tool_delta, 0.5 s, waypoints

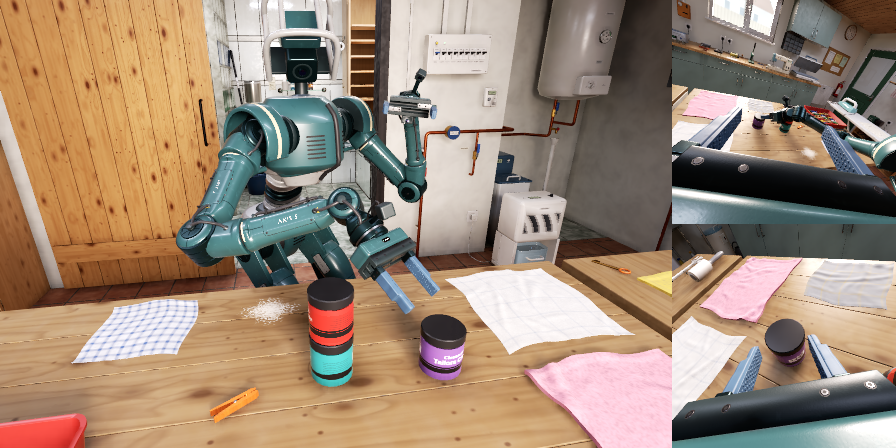R 135 342 534, 57 56 -60, -72 0 -69, 64. L 188 83 988, -17 7 -98, -98 -10 16, 110. Camera 457, 0 37 93, 100 1 0

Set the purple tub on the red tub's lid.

R498499504501500499546 L500500500
